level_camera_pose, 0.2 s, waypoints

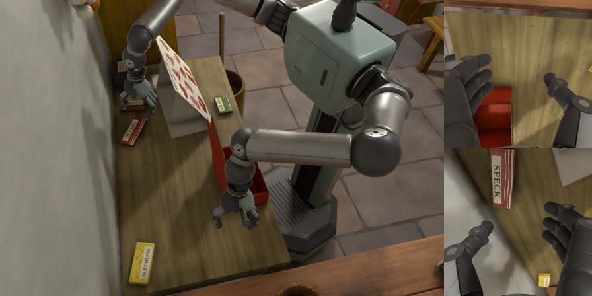R -305 940 906, -11 99 -3, 99 11 -7, 70, tips 0 -45 145, 23 43 147, 0 43 147, -23 43 147. L 44 950 451, -3 99 -14, -98 -6 -18, 74, tips 0 47 145, 23 -44 147, 0 -45 147, -23 -44 147. Base. Camera 1961, 1 79 61, 100 -1 0
R424735477489599497599511493070t500500500i500500500m500500500r500500500 L511737363497599486402494482074t500500500i500500500m500500500r500500500 B500500500

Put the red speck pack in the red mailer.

R416745482494600499599506484070 L511737363497599486402495482074
